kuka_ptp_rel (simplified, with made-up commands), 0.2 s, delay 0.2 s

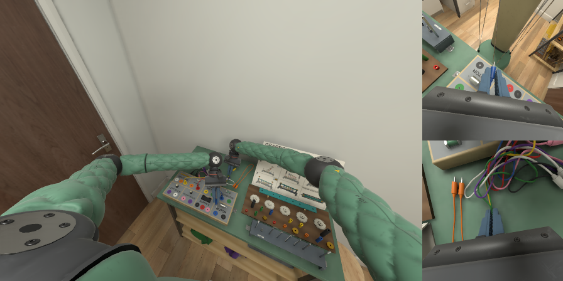R joints 71 3 -105 56 -76 80 -126, 778 140 20, -43 2 -90, 6 100 0, 3. L joints 45 48 -72 111 101 -90 82, 507 147 121, -65 -28 -71, -40 92 0, 11. Torso joints 898. Camera 148 36 828, 72 28 -63, 36 -93 0

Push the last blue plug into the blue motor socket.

R: PTP_REL {A1 -0.03, A2 0.08, A3 -0.01, A4 0.24, A5 -0.03, A6 -0.06, A7 0.15}
R: GRIP(0.0)
L: PTP_REL {A1 -0.70, A2 -0.02, A3 -0.35, A4 1.19, A5 -0.79, A6 0.74, A7 0.97}
L: GRIP(0.0)
